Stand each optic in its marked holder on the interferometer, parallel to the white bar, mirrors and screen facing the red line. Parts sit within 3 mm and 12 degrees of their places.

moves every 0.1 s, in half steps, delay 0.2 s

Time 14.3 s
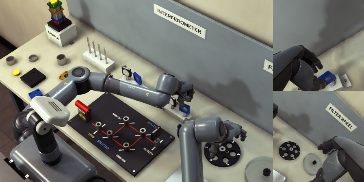C546 R546808482500600500570500572096t517487622i529606623m506607625r482607621e510816396 L520857574500600500443500418025t517474623i525432625m506432624r487460566e415815573

L497526501i499505500m500504500
L498524499t500497501i499505500m500504501
L501518498i499505500m500504501
L500512500t500496500i499506500m500505500
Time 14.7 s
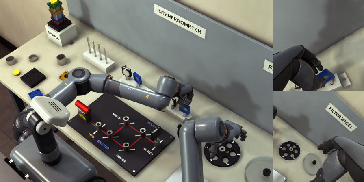C546 R546808482500600500570500572096t517487622i529606623m506607625r482607621e510816396 L519862575500600500443500418016t517470623i525437625m506436624r487460566e415817573

L500508500t500495500i499506500m500506500
Lt500499500i500503500m500506500
Lt500493498i500505498m500503498
Lt502479493i499510496m500508495r500500498
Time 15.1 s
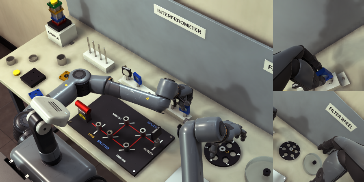C546 R546808482500600500570500572096t517487622i529606623m506607625r482607621e510816396 L520864575500600500442500418009t517468624i524443626m506442626r487460566e415819573

L500502500t504467485i499516493m500513492r500500497
L500500500t505464482i499518491m500516491r500500497
L500492500t505465483i498519491r500500497
L500480500i498520491m500517491r500500497
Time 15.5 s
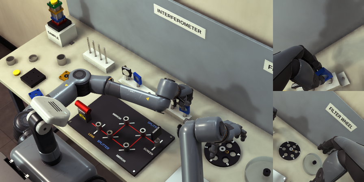C546 R546808482500600500570500572096t517487622i529606623m506607625r482607621e510816396 L520864575500600500442500418006t516466623i524444625m506443624r487460564e415819573

L498462499r500500497
L497452498500504500500r500500497
L491450496500522500500
L481456492500544500500t506466483r500499498
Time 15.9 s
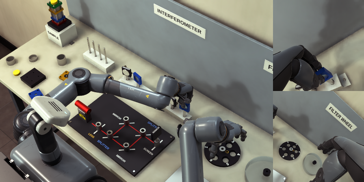C546 R546808482500600500570500572096t517487622i529606623m506607625r482607621e510816396 L520859574500600500442500418006t516465623i524444625m506443624r487460560e415817573

L469466489500562500500e438486538
Re498500499 L458472486501572498500e428488538
L452478482501576498500r500499499
L451480479500578500500
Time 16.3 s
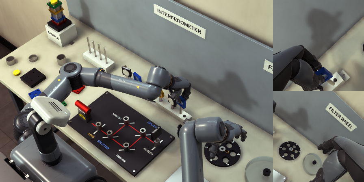C546 R546808482500600500570500572096t517487622i529606623m506607625r482607621e510816396 L515851572500600500417500444006t516465623i524443625m506443624r487459558e407814578

L454484476500578500500
L452488475500578500500
L448492477499578502500
L448492477497578501500
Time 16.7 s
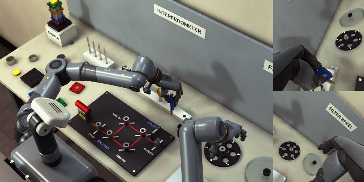C546 R546808482500600500570500572096t517487622i529606623m506607625r482607621e510816396 L504847568501600501400501498005t516465623i524443625m506443624r487458557e393814584

L448494477498578499500
L446498476500578500500e491506503
L447500474499578502500
L447502474499578502500
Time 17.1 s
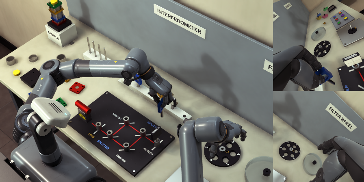C546 R546808482500600500570500572096t517487622i529606623m506607625r482607621e510816396 L493846563502600500415502553005t516465623i524443625m506443624r487458557e387816586

L447506474499580502500
L449508475498578503500
L452512477498572503500
L457516481499562502500
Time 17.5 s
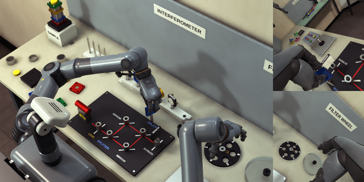C546 R546808482500600500570500572096t517487622i529606623m506607625r482607621e510816396 L482846558502600499458502591005t516465623i524443625m506443624r487458557e388818586

L470520484499544502500e509508497
L479520488499524502500
L489516495501510503500
L496510499
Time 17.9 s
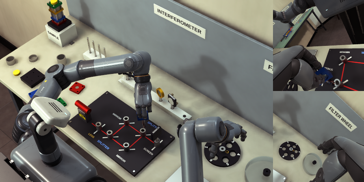C546 R546808482500600500570500572096t517487622i529606623m506607625r482607621e510816396 L474850554501600498496502600005t516465623i524443625m506443624r487458557e391821585

hold
hold
hold
L498500499499498502500
L499504497498498503500
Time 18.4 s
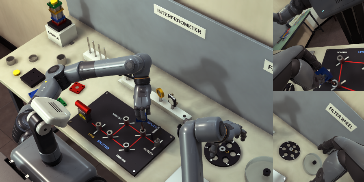C546 R546808482500600500570500572096t517487622i529606623m506607625r482607621e510816396 L473852554500600498498502600005t516465623i524443625m506443624r487458557e391822585

L501508498498498503500
L500510500
L500510500
L500510500
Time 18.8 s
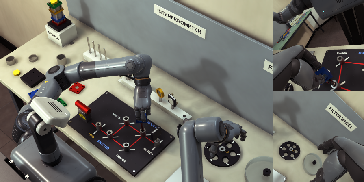C546 R546808482500600500570500572096t517487622i529606623m506607625r482607621e510816396 L473853553498600497497503600005t516465623i524443625m506443624r487458557e391822584

L500510500
L499512502
L500512500
L500510500
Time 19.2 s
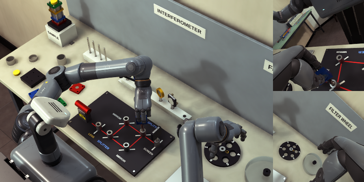C546 R546808482500600500570500572096t517487622i529606623m506607625r482607621e510816396 L473855553498600497497503600005t516465623i524443625m506443624r487458557e391824584

L498510499
L498510499
L500510500
L500510500
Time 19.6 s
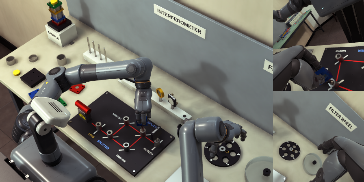C546 R546808482500600500570500572096t517487622i529606623m506607625r482607621e510816396 L473857553498600497497503600005t516465623i524443625m506443624r487458557e391825584

L500512500
L500512500t506468485m500516491r500499499
L500508500t503484494i499510496m500508496
L500504500t499500500i500499500m500500501r500501500
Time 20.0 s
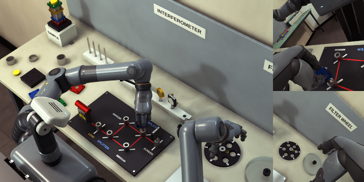C546 R546808482500600500570500572096t517487622i529606623m506607625r482607621e510816396 L473860553498600497497503600005t516465623i524443625m506443624r487458557e391826584

Lt500501500m500499500r500501501
Lt500501500i500498500m500498500
Lt500501499m500498499
Lt500502500i500497500m500497500
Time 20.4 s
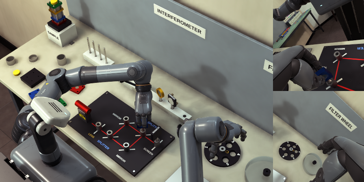C546 R546808482500600500570500572096t517487622i529606623m506607625r482607621e510816396 L473861553498600497497503600009t516468624i524442625m506442625r487458557e391827584

Lt500508500i501491500m500492500r500501504
L498498499t500506500r500501505
L498490499r500501506
L500480500r500501505
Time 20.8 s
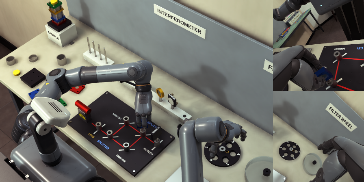C546 R546808482500600500570500572096t517487622i529606623m506607625r482607621e510816396 L473861553498600497497503600017t517471623i525438625m506437625r487458558e391827584

L500468500
L497464508500488500500r500500502
L494466523500466500500t500500501i500501500e463476511
L491472542500446500500r500500501
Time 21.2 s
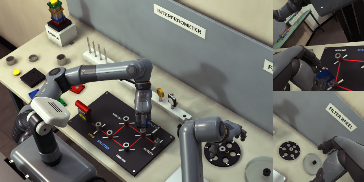C546 R546808482500600500570500572096t517487622i529606623m506607625r482607621e510816396 L473857553498600497497503600026t516475623i525432625m506433625r487460565e391825584

L486480560501432498500
L482486573501424498500
R499500502 L483490578500422500500
R500500500 L486492582500424500500
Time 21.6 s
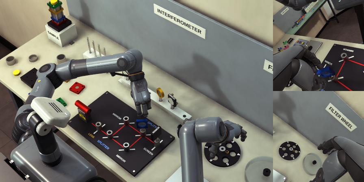C546 R546808482500600500570500572096t517487622i529606623m506607625r482607621e510816396 L472851562499600497461503592025t516475624i525433625m506432625r487460566e379821587

L484496584501424498500e425472493
L483498585503424499500
L482498584502424501500
L482500587500424500500
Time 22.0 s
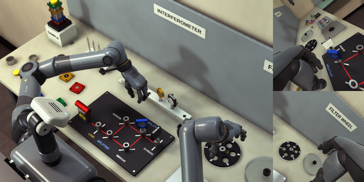C546 R546808482500600500570500572096t517487622i529606623m506607625r482607621e510816396 L468850579501600497417502556025t516475624i525433625m506432625r487460567e363817587

L482502587500424500500
L482506587502424501500
L484506588502424501500
L483508590502424501500
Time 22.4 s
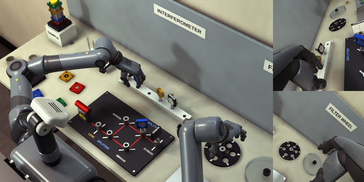C546 R546808482500600500570500572096t517487622i529606623m506607625r482607621e510816396 L465850598501600499400501502025t516475624i525433625m506432625r487460567e353812585

L484512588502424501500
L483516585500426500500
L486518582499428502500e526510508
L486520570501438503500e529506507
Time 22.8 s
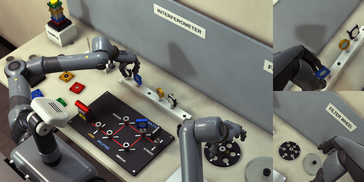C546 R546808482500600500570500572096t517487622i529606623m506607625r482607621e510816396 L461851617501600500414501448025t516475624i525433625m506432625r487460567e352812585

L491522549502460501500e523510506
L494520530502478501500
L497514512
L498508503
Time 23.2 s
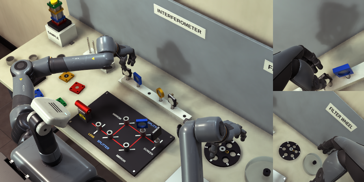C546 R546808482500600500570500572096t517487622i529606623m506607625r482607621e510816396 L459855632501600500444500417025t516475624i525433625m506432625r487460567e357814586

hold
hold
hold
L501510498t500493500i499507500m500505500
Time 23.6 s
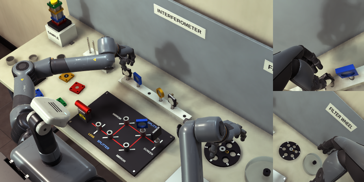C546 R546808482500600500570500572096t517487622i529606623m506607625r482607621e510816396 L458857634500600500447500415025t516475624i525433625m506432625r487460567e357815586

L501520498500498500500
L501526498t500493500i499507500m500506500
L500524500t500494499i499507499m500506499
L500518500t500494499i499507499m500506499
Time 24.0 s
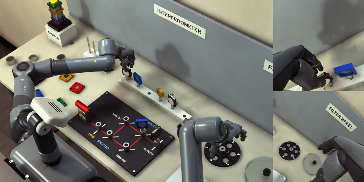C546 R546808482500600500570500572096t517487622i529606623m506607625r482607621e510816396 L458860634500600501448500415014t516469624i525439625m506437625r487460567e358816586

L500512500t500499499i500502499m500503500
L500512500t502485495i499507497m500505498r500500499
Lt504472489i499513495m500510495r500500497
Lt505463482i498519492m500515491
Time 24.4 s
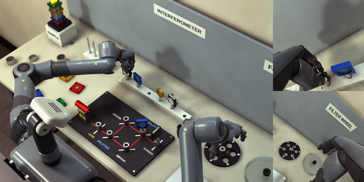C546 R546807482500600500570500572096t517487622i529606623m506607625r482607621e510816396 L459863633500600501448501415010t516468624i524442625m506441625r487460567e358818586

Lm500515492r500500497
L497498501t506465483r500500497
L497486501r500500497
L499466502r500500497
